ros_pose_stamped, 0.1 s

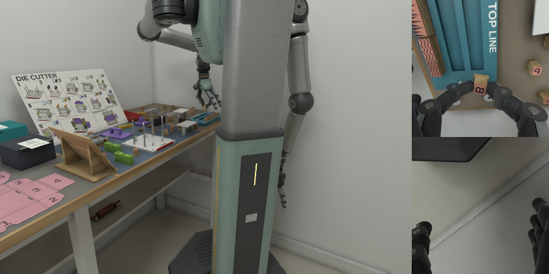R 151 -334 433, 1 -5 -100, 99 11 0, 126, tips 0 -75 145, 23 74 147, 0 74 147, -23 74 147. L 475 -35 895, 7 -10 -99, 83 56 0, 13, tips 0 16 145, 23 -88 140, 0 -15 146, -23 -87 140. Base. Camera -863 419 1207, 89 -31 -34, -32 -95 2
right_pose: {position: {x: 0.1508, y: -0.3337, z: 0.4334}, orientation: {x: 0.668, y: 0.743, z: -0.017, w: 0.019}}
right_gripper: {position: 0.1261}
right_thumb: {thumb_x: 0.0000, thumb_y: -0.0754, thumb_z: 0.1451}
right_index: {index_x: 0.0230, index_y: 0.0737, index_z: 0.1467}
right_middle: {middle_x: 0.0000, middle_y: 0.0737, middle_z: 0.1467}
right_ring: {ring_x: -0.0230, ring_y: 0.0737, ring_z: 0.1467}
left_pose: {position: {x: 0.4751, y: -0.0353, z: 0.8950}, orientation: {x: 0.471, y: 0.880, z: -0.026, w: 0.055}}
left_gripper: {position: 0.0132}
left_thumb: {thumb_x: 0.0000, thumb_y: 0.0158, thumb_z: 0.1448}
left_index: {index_x: 0.0230, index_y: -0.0881, index_z: 0.1395}
left_middle: {middle_x: 0.0000, middle_y: -0.0151, middle_z: 0.1464}
left_ring: {ring_x: -0.0230, ring_y: -0.0865, ring_z: 0.1404}
base: {forward: 0.0000, left: 0.0000, turn_left: 0.000}

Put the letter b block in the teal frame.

right_pose: {position: {x: 0.1506, y: -0.3341, z: 0.4332}, orientation: {x: 0.668, y: 0.743, z: -0.017, w: 0.019}}
right_thumb: {thumb_x: 0.0000, thumb_y: -0.0753, thumb_z: 0.1451}
right_index: {index_x: 0.0230, index_y: 0.0736, index_z: 0.1468}
right_middle: {middle_x: 0.0000, middle_y: 0.0736, middle_z: 0.1468}
right_ring: {ring_x: -0.0230, ring_y: 0.0736, ring_z: 0.1468}
left_pose: {position: {x: 0.4448, y: -0.0534, z: 0.8953}, orientation: {x: 0.364, y: 0.930, z: -0.023, w: 0.054}}
left_gripper: {position: 0.0000}
left_thumb: {thumb_x: 0.0000, thumb_y: 0.0112, thumb_z: 0.1432}
left_index: {index_x: 0.0230, index_y: -0.0867, index_z: 0.1407}
left_middle: {middle_x: 0.0000, middle_y: -0.0077, middle_z: 0.1436}
left_ring: {ring_x: -0.0230, ring_y: -0.0865, ring_z: 0.1400}
base: {forward: -0.0001, left: 0.0000, turn_left: 0.000}
